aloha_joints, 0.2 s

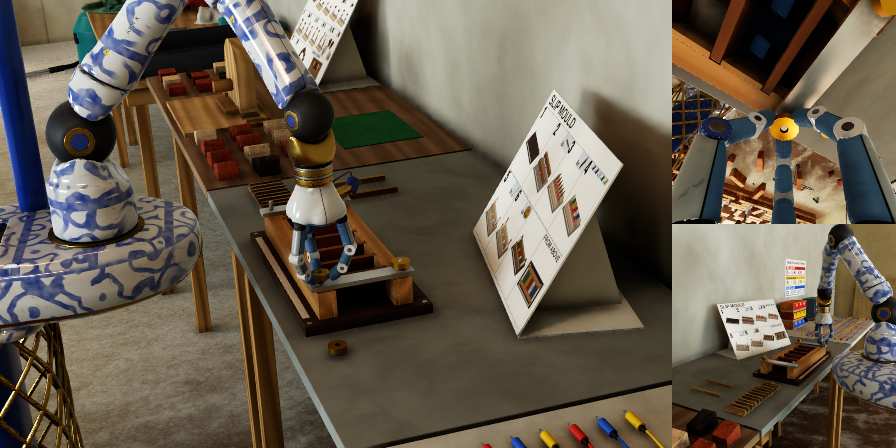R joints -1 32 -38 117 29 41 23, 410 -202 950, -1 0 -100, 21 -98 0, 22, tips 0 -19 146, 17 9 146, -18 10 146. Torso joints 594. Base. Camera 256 -1726 1638, 11 92 -37, 99 -15 -7
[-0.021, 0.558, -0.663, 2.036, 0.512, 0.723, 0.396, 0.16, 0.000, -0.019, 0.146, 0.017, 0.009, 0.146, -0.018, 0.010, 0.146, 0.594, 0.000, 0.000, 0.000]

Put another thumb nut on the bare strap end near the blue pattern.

[-0.113, 0.605, -0.790, 2.035, 0.624, 0.761, 0.833, 0.05, 0.000, -0.005, 0.140, -0.002, 0.003, 0.137, 0.000, -0.001, 0.136, 0.595, 0.000, 0.000, 0.000]
